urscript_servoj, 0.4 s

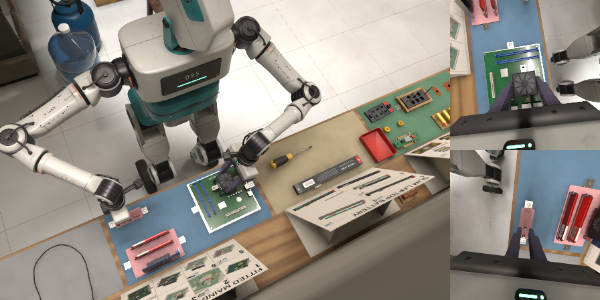R joints 71 78 -81 119 -98 83 -48, 365 -360 51, 0 0 -100, 100 -1 0, 19. L joints 62 29 -69 108 -105 84 -19, 410 16 64, -1 -34 -94, -100 2 0, 58. Torso joints 350. Base. Camera 770 -302 1335, -34 27 -90, 46 89 9
servoj([1.2392, 1.3665, -1.4216, 2.0830, -1.7164, 1.4524, -0.8412]) # right
rq_move(217) # right
servoj([1.0887, 0.5139, -1.2104, 1.8802, -1.8286, 1.4628, -0.3357]) # left
rq_move(140) # left
set_torso([0.350])
set_base([0.000, 0.000, 0.0000])

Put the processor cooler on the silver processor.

servoj([1.0655, 0.5140, -1.2262, 1.8659, -1.8545, 1.4363, -0.3507]) # left
rq_move(149) # left
set_base([0.000, 0.000, -0.0001])
